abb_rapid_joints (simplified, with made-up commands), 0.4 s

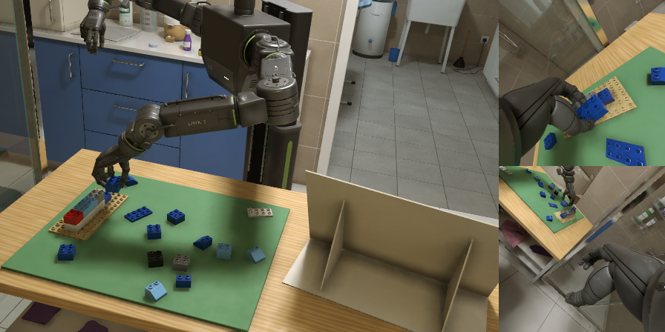R joints 108 77 -90 120 107 -66 -9, 439 -242 267, 0 0 -100, 61 79 0, 53, tips 13 6 104, 20 72 106, 6 72 105, -8 34 55, -18 33 50. L joints 89 65 -102 93 96 -41 -11, 562 306 95, -1 0 -100, -82 57 1, 26, tips 13 -19 104, 20 -57 105, 6 -57 105, -8 -36 47, -18 -35 43. Torso joints 705. Base. Camera 863 1365 742, -48 -74 -47, -86 50 9
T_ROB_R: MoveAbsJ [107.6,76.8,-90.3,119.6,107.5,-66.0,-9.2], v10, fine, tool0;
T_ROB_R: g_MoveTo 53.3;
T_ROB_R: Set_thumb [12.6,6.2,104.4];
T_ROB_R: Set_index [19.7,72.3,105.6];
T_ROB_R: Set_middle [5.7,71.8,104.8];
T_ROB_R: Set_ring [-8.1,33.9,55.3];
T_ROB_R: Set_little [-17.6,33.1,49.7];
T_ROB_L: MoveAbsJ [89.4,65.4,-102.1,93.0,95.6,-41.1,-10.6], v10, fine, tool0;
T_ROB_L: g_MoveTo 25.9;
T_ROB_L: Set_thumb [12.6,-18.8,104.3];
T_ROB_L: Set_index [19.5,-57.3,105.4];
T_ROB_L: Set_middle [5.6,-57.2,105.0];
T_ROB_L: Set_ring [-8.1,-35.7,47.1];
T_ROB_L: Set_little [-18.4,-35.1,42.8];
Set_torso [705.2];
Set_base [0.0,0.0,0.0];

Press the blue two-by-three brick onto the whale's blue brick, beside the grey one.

T_ROB_R: MoveAbsJ [107.6,76.9,-90.2,119.7,107.5,-66.0,-9.2], v10, fine, tool0;
T_ROB_R: g_MoveTo 53.2;
T_ROB_R: Set_thumb [12.6,6.0,104.4];
T_ROB_R: Set_index [19.6,72.4,105.6];
T_ROB_R: Set_middle [5.7,72.3,104.8];
T_ROB_R: Set_ring [-8.1,33.8,54.9];
T_ROB_R: Set_little [-17.4,33.1,49.9];
T_ROB_L: MoveAbsJ [84.0,57.5,-100.0,88.7,100.3,-39.2,-21.6], v150, fine, tool0;
T_ROB_L: g_MoveTo 11.4;
T_ROB_L: Set_thumb [15.4,-45.2,95.3];
T_ROB_L: Set_index [17.9,-43.2,101.2];
T_ROB_L: Set_middle [4.9,-44.2,100.0];
T_ROB_L: Set_ring [-8.2,-34.9,47.6];
T_ROB_L: Set_little [-18.1,-35.1,42.8];
